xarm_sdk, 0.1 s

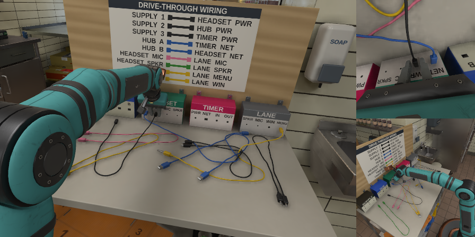R 860 -263 54, 48 -14 -87, 27 96 0, 23. Base. Camera -28 -227 490, 88 -14 -46, -12 -99 6
arm.set_servo_cartesian([859.6, -263.5, 54.2, 179.9, 30.1, 164.0])
arm.set_gripper_position(176)
base.move(0.0, 0.0, 0.0)

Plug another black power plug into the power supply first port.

arm.set_servo_cartesian([858.4, -263.0, 59.4, 179.9, 30.0, 164.1])
base.move(0.1, -0.1, 0.0)
